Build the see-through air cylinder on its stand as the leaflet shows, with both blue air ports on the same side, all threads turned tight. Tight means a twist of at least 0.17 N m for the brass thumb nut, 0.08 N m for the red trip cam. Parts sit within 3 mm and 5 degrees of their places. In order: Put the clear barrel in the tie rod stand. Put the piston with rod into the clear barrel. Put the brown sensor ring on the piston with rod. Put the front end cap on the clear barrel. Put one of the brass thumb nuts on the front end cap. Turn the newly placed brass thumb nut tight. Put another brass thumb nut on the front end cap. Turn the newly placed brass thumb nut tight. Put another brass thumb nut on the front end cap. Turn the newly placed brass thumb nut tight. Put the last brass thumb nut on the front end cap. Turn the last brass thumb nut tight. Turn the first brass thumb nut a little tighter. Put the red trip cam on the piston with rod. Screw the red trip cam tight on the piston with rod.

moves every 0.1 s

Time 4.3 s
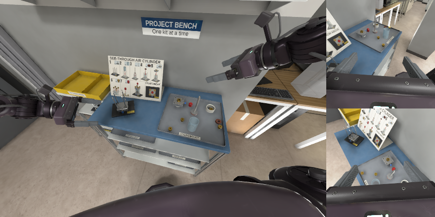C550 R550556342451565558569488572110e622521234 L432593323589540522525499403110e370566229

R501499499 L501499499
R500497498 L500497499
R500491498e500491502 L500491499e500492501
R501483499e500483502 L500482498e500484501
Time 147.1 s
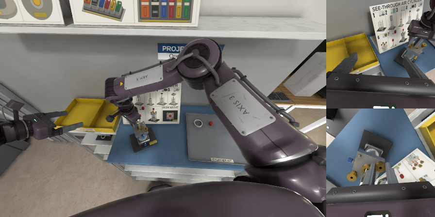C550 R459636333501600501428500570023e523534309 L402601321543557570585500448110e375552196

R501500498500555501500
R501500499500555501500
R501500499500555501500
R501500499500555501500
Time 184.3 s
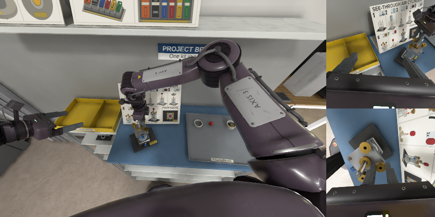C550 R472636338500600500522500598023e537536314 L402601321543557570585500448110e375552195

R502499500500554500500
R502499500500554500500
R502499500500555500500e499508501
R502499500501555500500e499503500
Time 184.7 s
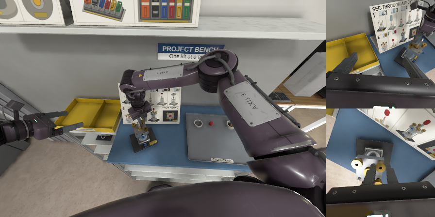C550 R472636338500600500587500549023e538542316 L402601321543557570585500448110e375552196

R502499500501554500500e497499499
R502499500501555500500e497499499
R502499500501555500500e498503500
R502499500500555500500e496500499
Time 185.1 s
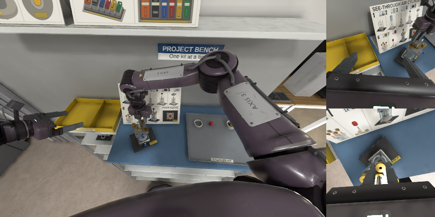C550 R472636338500600500595500469023e539542316 L402601321543557570585500448110e375552196

R502499500500555500500e495496498
R502499500501554500500e497500499
R503499500501554500500e496500499
R503499500500555500500e498502500
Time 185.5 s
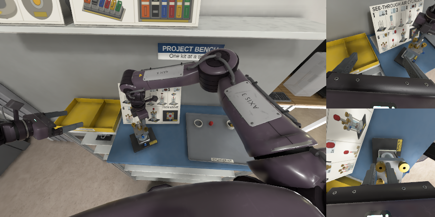C550 R472636338500600500540500409023e539541316 L402601321543557570585500448110e375552196

R503499500500555500500e498502500
R503499500500554500500e496499499
R503499500500554500500e497499499
R503499500500555500500e496500499
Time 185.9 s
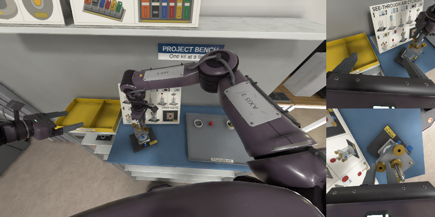C550 R472636339499600500459500409023e539542316 L402601321543557570585500448110e375552196

R503499499500555500500e496500499
R503499499500555500500e497503500
R503499499500551500510
R503499499500531500507
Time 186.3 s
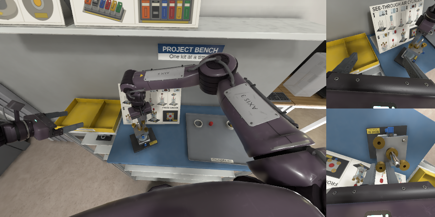C550 R472636339500600500407500463023e540544316 L402602321543557570585500448110e375552196

R502499499500511500500
hold
hold
hold
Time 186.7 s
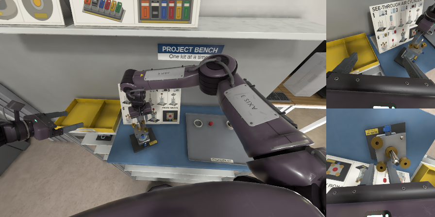C550 R472636339500600500406500467030e539545317 L402602321543557570585500448110e375552196

R501500498500495500500
R501499498500476500500
R501499498500456500500e492487496
R501499499500447500500
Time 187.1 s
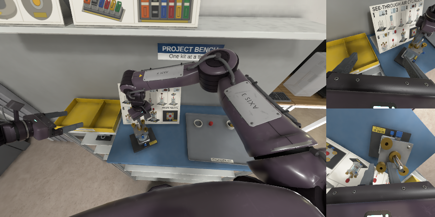C550 R472636339500600500430500429030e538541316 L401601321543557570585500448110e375552195

R501499499500445500500
R502499499500445500500e491486495
R502499499500445500500
R501499499500446500500
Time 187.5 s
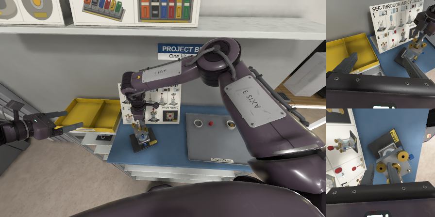C550 R472636339500600500507500400030e536535314 L401601321543557570585500448110e375552196

R501499499500446500500e490484492
R501499499500445500500
R502499499500445500500e492490494
R502499499500446500500e497498498
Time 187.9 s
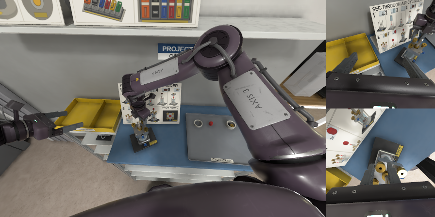C550 R472636339500600500579500438030e533528311 L402601321543557570585500448110e375552196

R502499499500446501500e498501500
R501499499500446501500e497500499
R501499499500446500500e497501499
R501499498500445500500e498504501
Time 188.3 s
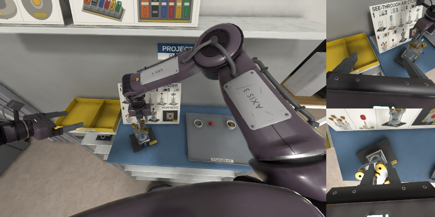C550 R472636339500600500599500516030e532528311 L402601321543557570585500448110e375552196

R501499499500445500500e499504501
R502499500500445500500e497501499
R502499499500445500500e497500499
R501499499500445500500e498502500
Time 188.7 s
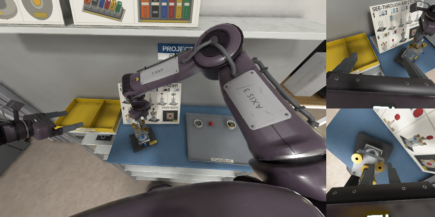C550 R472636339500600500554500584030e533528311 L402601321543557570585500448110e375552196

R501500499500446500500e498502500
R502500499500446500500e498501499
R502499499500445500500e499502500
R501499499500445500500e498502500
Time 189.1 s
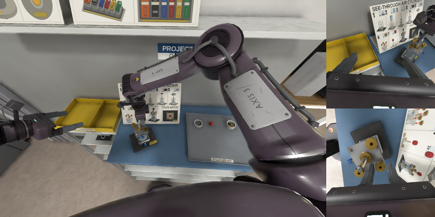C550 R472636339500600500473500596030e533528311 L402601321543557570585500448110e375552196

R501499499500446500470e497500499
R501499499500445500500e497500499
R501499499500449500500
R502499499500469500500
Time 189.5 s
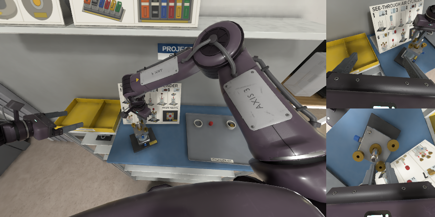C550 R471636339500600500414500551023e532527310 L401601321543557570585500448110e375552196

R502499499500489500500
hold
hold
hold
hold
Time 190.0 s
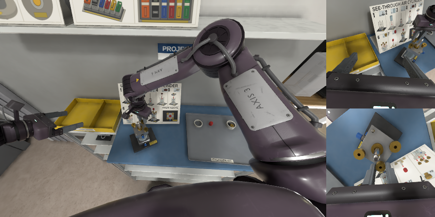C550 R472636339500600500412500548023e532526310 L402601321543557570585500448110e375552196

R502499499500524500500
R502499499500547500500
R502499499500554500500
R501499499500554501500
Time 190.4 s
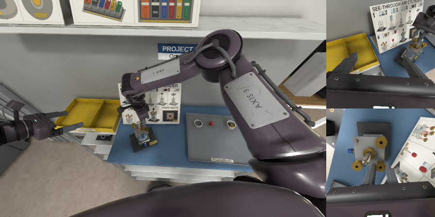C550 R472636339500600500460500592023e534530312 L402601321543557570585500448110e375552196

R501499499500554501500
R501499499500555501500
R501499500500555500500
R501499500500555500500
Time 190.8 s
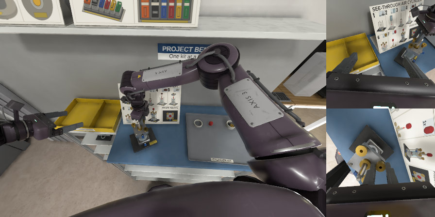C550 R472636338500600500541500591023e537538315 L401601321543557570585500448110e375552196

R501499500501555501500
R501499500501554501500e499507501
R501499500500554500500e498504500
R502499501500555500500e498503500
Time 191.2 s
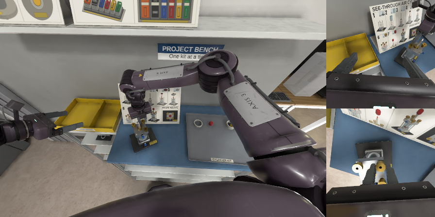C550 R472636338500600500595500531023e538542316 L401601321543557570585500448110e375552196

R502499501500555500500e498498499
R502499501501554500500e497499499
R502499501501554500500e497499499
R502499501501555500500e496499499
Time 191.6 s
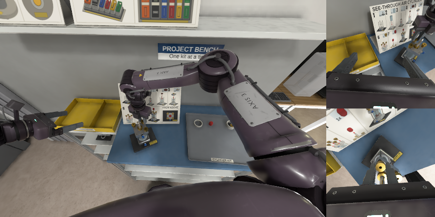C550 R471636338500600500587500450023e539542316 L402601321543557570585500448110e375552196

R503499501501555500500e498503500
R503499501500555500500e496500499
R503500500500555500500e495496498
R503500500501555499500
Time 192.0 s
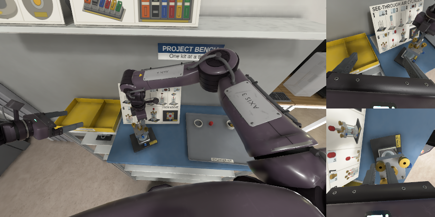C550 R471636339499600500521500402023e539541316 L402601321543557570585500448110e375552196

R503500500501555499500e495501499
R503500500500554500500e496499499
R503500500500554500500e499502500
R503500499500555500500e499502500
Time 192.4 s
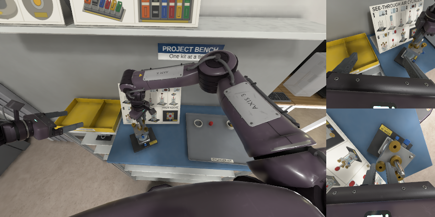C550 R471636339500600500441500419023e539542316 L402601321543557570585500448110e375552196

R503500499500555500500e499502500
R503500499500551500510
R503500499500531500507
R503500499500511500500
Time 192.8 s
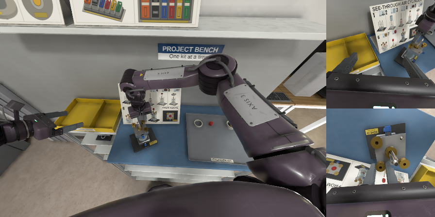C550 R472636339500600500406500466028e539544316 L402601321543557570585500448110e375552196

hold
R501499498500495500500
R500499498500476500500e493491497
R500499498500456500500
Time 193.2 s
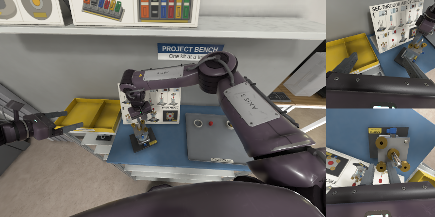C550 R472636339500600500417500445030e538543316 L401601321543557570585500448110e375552195

R501499499500447500500
R502499499500445500500
R502499499500445500500e492486495
R501499499500445500500
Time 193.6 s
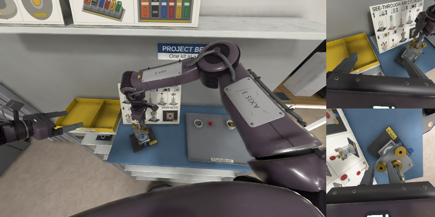C550 R472636339500600500486500401030e537537314 L401601321543557570585500448110e375552195

R501499499500446500500e491484493
R502499499500446500500
R502499499500445500500
R502500499500445500500
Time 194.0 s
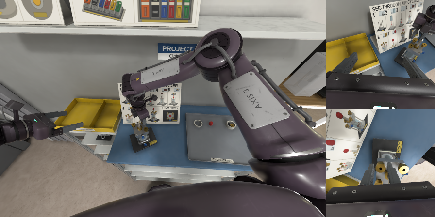C550 R472636339500600500564500423030e534530312 L401601321543557570585500448110e375552196

R501499499500446500500e494494496
R501499499500446500500e498500499
R501499499500445500500e499502500
R502500499500445500500e499502500
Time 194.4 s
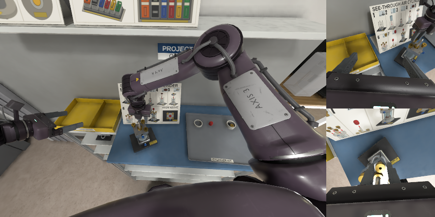C550 R472636339500600500600500496030e532528311 L402601321543557570585500448110e375552196

R502499499500446500500e498501500
R501499499500446500500e499503501
R501499499500445500500e498502500
R502500499500445500500e497501499
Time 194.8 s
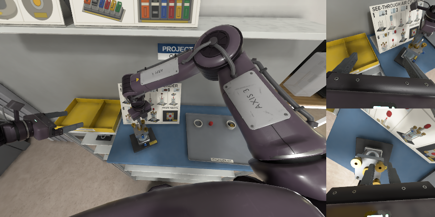C550 R472636339500600500570500571030e533528311 L402601321543557570585500448110e375552196

R501499499500445500500e497501499
R501499499500445500500e498502500
R501499499500446500500e498502500
R502500499500446500500e497501499
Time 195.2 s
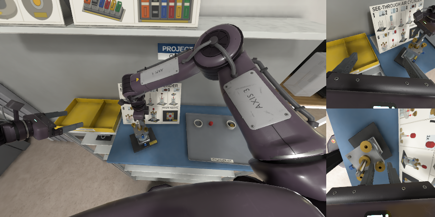C550 R472636339500600500495500600030e533528311 L401601321543557570585500448110e375552196

R502500499499445500500e497501499
R501499499499445500470e497502500
R501499499500445500500e498502500
R501499498500449500500
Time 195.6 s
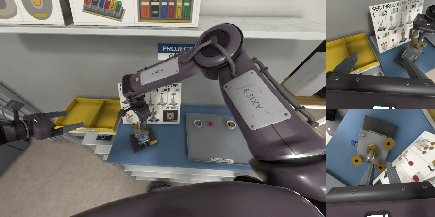C550 R472636339500600500422500563030e532528311 L401601321543557570585500448110e375552196

R502499499500469500500
R502499499500489500500
hold
hold
hold
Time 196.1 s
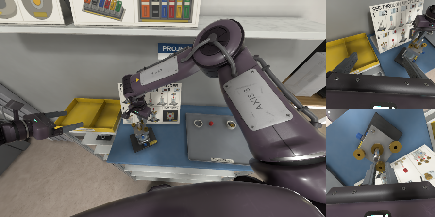C550 R472636339500600500412500547023e532526310 L402601321543557570585500448110e375552195

hold
R502499499500524500500
R502499499500547500500
R502499499500554500500
